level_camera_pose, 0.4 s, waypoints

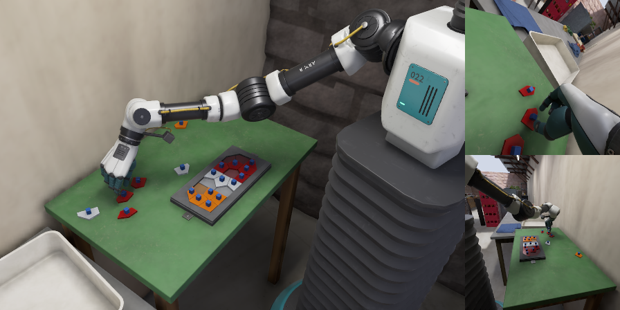R -284 824 833, -16 98 6, -34 0 -94, 11, tips 15 28 124, 15 66 126, 6 44 74, -10 40 66, -21 39 59. Base. Camera 1726, 2 64 77, 100 -3 0
R429706458484598506466500406011t500500500i500500500m500500500r500500500l500500500 B500500500

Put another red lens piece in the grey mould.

R429709458484598506466500406011i499499500
